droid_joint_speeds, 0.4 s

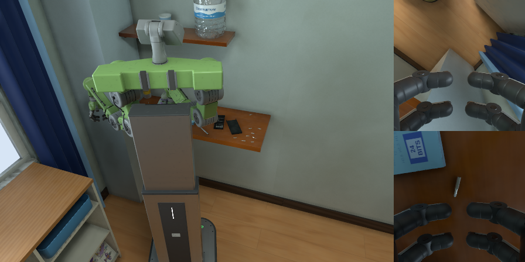R joints -29 14 44 40 139 120 15, 531 46 949, 0 0 -100, -89 46 -1, 14, tips 18 -15 130, 18 15 130, -18 15 130, -18 -15 131. L joints 45 -16 76 58 105 165 -10, 369 486 1068, 1 0 -100, -34 94 0, 14, tips 18 15 131, 18 -14 130, -18 -14 130, -18 15 130. Torso joints 833. Base. Camera -1094 -211 2093, 79 5 -61, 3 -100 -4

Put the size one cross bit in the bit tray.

[0.01, -0.01, 0.01, 0.01, 0.00, 0.00, -0.01, 0.89, 0.000, 0.000, 0.000, 0.000, 0.000, 0.000, 0.000, 0.000, 0.000, 0.000, 0.000, 0.000, 0.00, -0.02, 0.03, -0.01, -0.01, 0.01, -0.01, 0.89, 0.000, 0.000, 0.000, 0.000, 0.000, 0.000, 0.000, 0.000, 0.000, 0.000, 0.000, 0.000, 0.000, 0.000, 0.000, 0.000]
